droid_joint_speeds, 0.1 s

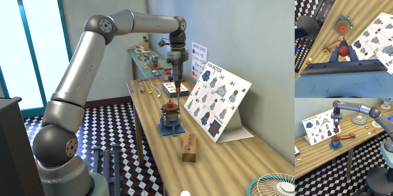R joints 6 40 -35 66 22 81 73, 596 -263 281, 0 0 -100, 93 -37 0, 31. Torso joints 506. Base. Camera -439 -409 610, 89 25 -38, 25 -97 -7

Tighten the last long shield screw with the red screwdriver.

[0.23, -0.09, 0.45, -0.02, -0.32, -0.03, -1.96, 0.80, 0.000, 0.000, 0.000, 0.00]
